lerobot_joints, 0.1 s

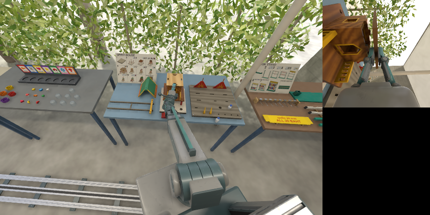R joints 11 66 36 37 -135 -33 50, 716 -222 203, 83 -56 1, -1 1 100, 8. Torso joints 707. Base. Camera 26 144 909, 58 -21 -79, -34 -94 0
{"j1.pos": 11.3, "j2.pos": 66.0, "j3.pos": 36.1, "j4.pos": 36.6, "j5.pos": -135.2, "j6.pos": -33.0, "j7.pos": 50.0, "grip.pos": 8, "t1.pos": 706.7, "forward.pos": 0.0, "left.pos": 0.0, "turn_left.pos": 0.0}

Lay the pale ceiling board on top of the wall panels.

{"j1.pos": 11.3, "j2.pos": 65.1, "j3.pos": 38.1, "j4.pos": 38.5, "j5.pos": -136.0, "j6.pos": -33.7, "j7.pos": 51.1, "grip.pos": 0, "t1.pos": 706.7, "forward.pos": 0.1, "left.pos": 0.2, "turn_left.pos": 0.0}
